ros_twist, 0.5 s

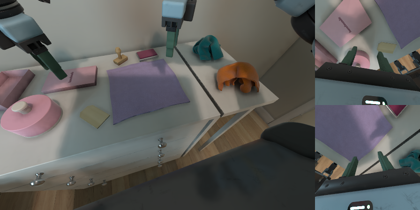R 556 -177 949, 0 1 -100, 83 -55 0, 60. L 557 164 945, 0 0 -100, -79 -61 0, 60. Base. Head -18 55. Camera 229 -23 1142, 55 -18 -82, -31 -95 0

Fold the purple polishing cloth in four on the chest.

right_twist: {linear: {x: 0.000, y: 0.000, z: 0.000}, angular: {x: 0.00, y: 0.00, z: 0.00}}
right_gripper: {position: 0.060}
left_twist: {linear: {x: 0.000, y: 0.000, z: 0.000}, angular: {x: 0.00, y: 0.00, z: 0.00}}
left_gripper: {position: 0.060}
cmd_vel: {linear: {x: 0.004, y: -0.116}, angular: {z: -0.049}}
head: {pan: 0.00, tilt: 0.00}
